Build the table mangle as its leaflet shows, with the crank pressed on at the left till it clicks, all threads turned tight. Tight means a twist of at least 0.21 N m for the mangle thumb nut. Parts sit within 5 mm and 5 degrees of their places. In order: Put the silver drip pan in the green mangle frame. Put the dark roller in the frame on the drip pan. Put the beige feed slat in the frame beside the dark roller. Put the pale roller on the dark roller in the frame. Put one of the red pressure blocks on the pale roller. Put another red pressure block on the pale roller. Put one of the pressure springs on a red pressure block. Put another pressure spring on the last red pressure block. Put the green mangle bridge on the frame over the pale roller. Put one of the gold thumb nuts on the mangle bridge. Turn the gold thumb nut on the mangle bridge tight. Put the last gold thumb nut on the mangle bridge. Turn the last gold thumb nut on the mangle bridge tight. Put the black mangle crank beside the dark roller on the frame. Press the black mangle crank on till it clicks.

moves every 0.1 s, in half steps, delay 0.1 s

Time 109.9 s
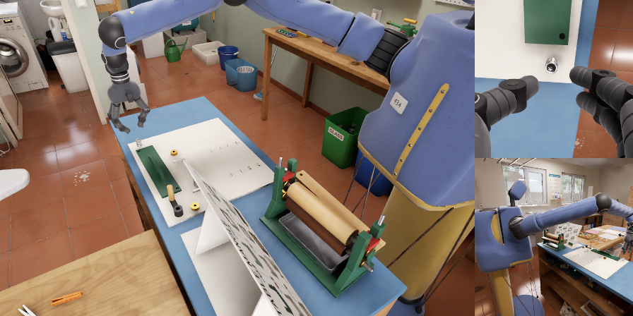C538 R400650494500600499414500449036t500473677i515526678m485538678e500540536

hold
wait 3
R504514501e494512491
R505534505
R505546505502502501500
R503546505
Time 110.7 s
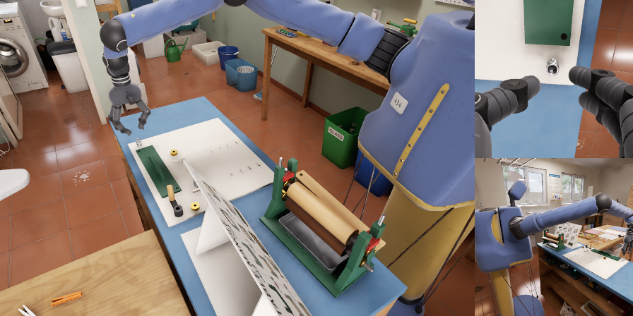C538 R400654494500600500414500449036t500474677i515525678m485540678e500541536

R504544501
R504536499
R503526497
R503518497
R503508497
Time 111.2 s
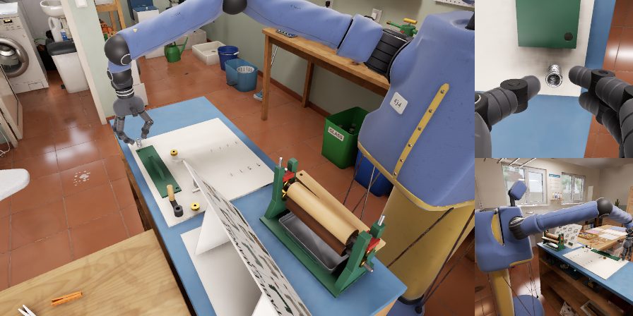C538 R400665495500600500413500450036t500474677i515525678m485540678e499547537

hold
hold
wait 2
Rt500505501i500497501
hold
Rt500505500i500496500
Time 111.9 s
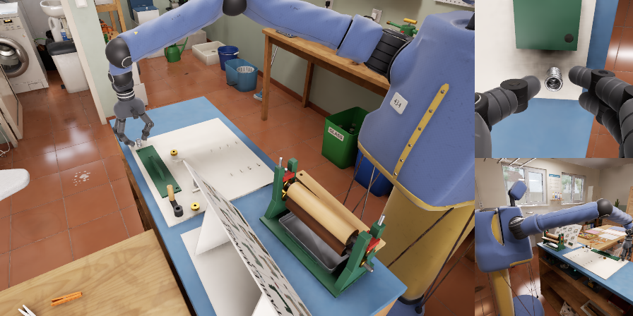C538 R400666495500600500413500450035t500475677i515525679m485540678e498548538

Rt500507499i500495500
Ri500495500
Ri500495499
Ri500494499
Rt500503500i500493498
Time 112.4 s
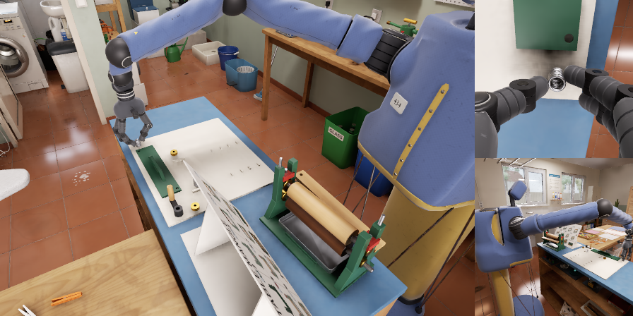C538 R400666495500600500413500450024t500483677i515519679m485540678e498548538

Rt500504499i500493498
Rt500505498i500492497
Rt500506497
Rt500507497
R502492500
